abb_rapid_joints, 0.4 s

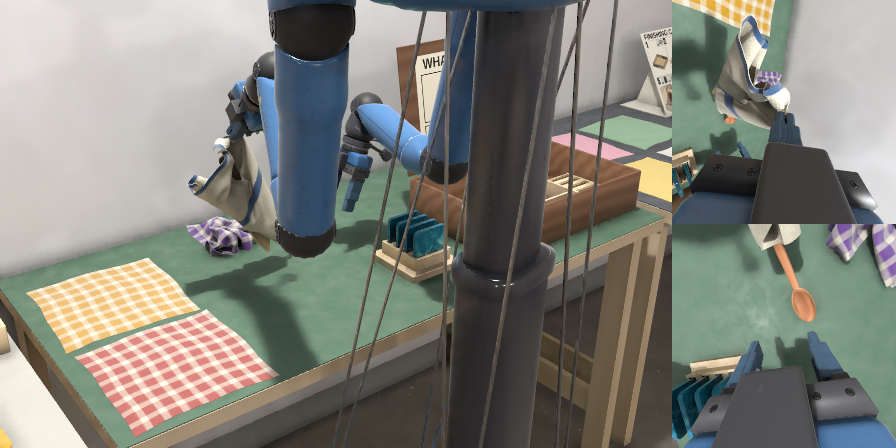R joints 22 8 92 22 -103 -94, 474 -286 919, 8 36 -93, 97 -22 0, 66. L joints -36 9 125 -16 -90 106, 518 -22 1148, 70 -16 -69, 68 -16 72, 2. Torso joints 797. Base. Camera -680 1035 1678, 60 -68 -42, -75 -66 -1
T_ROB_R: MoveAbsJ [21.9,7.8,92.5,22.2,-102.9,-94.4], vmax, fine, tool0;
T_ROB_R: g_MoveTo 65.6;
T_ROB_L: MoveAbsJ [-35.7,8.9,125.2,-16.2,-90.3,106.0], vmax, fine, tool0;
T_ROB_L: g_MoveTo 2.0;
Set_torso [797.0];
Set_base [0.0,0.0,0.0];

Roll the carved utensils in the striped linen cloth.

T_ROB_L: MoveAbsJ [-33.5,7.9,126.8,-14.7,-90.4,104.4], vmax, fine, tool0;
T_ROB_L: g_MoveTo 3.1;
Set_base [-0.2,0.0,0.0];
